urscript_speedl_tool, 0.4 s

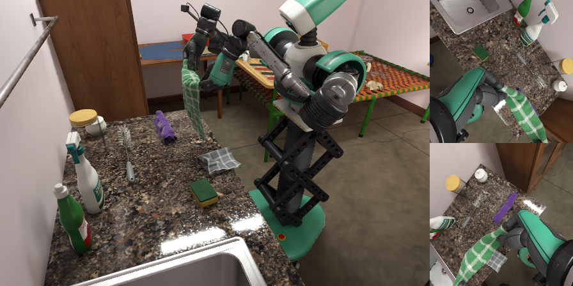R -108 369 1059, -9 61 -79, -58 61 54, 0, tips 13 43 124, 21 49 125, 3 49 126, -13 47 122, -27 49 109. L -47 369 887, -57 61 54, 9 -61 79, 0, tips 15 -41 125, 22 -51 126, 6 -46 125, -13 -47 121, -28 -49 110. Base. Camera 826, -1 57 82, 100 1 0

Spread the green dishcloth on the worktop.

speedl(in_tool([0.000, 0.000, 0.000, 0.00, 0.00, 0.00]), a=5) # right
rq_move(255) # right
set_thumb([0.000, 0.000, 0.000]) # right
set_index([0.000, 0.000, 0.000]) # right
set_middle([0.000, 0.000, 0.000]) # right
set_ring([0.000, 0.000, 0.000]) # right
set_little([0.000, 0.000, 0.000]) # right
speedl(in_tool([0.000, 0.000, 0.000, 0.00, 0.00, 0.00]), a=5) # left
rq_move(255) # left
set_thumb([0.000, 0.000, 0.000]) # left
set_index([0.000, 0.000, 0.000]) # left
set_middle([0.000, 0.000, 0.000]) # left
set_ring([0.000, 0.000, 0.000]) # left
set_little([0.000, 0.000, 0.000]) # left
set_base([-0.060, -0.187, 0.003])
